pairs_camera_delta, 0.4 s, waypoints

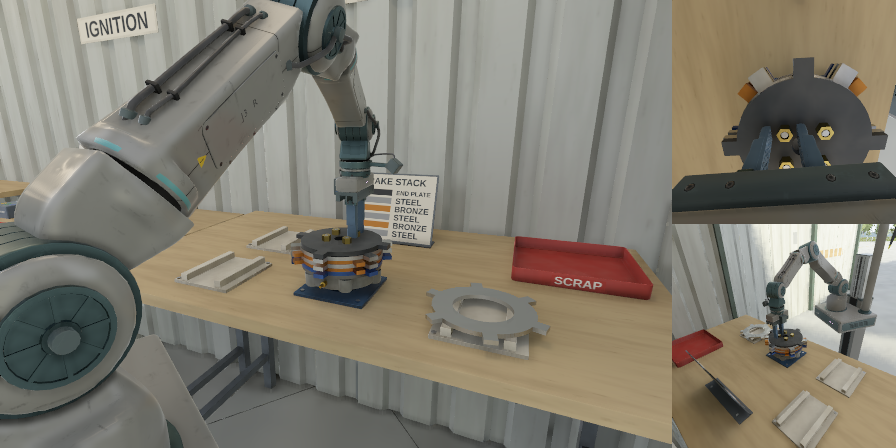R 44 12 848, 2 96 27, -39 25 -88, 30. Base. Camera 370, -2 -96 -27

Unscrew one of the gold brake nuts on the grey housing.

position x=+0 y=-1 z=+0 rotation rx=+0.5 ry=+27.0 rz=+7.5 grip=-25
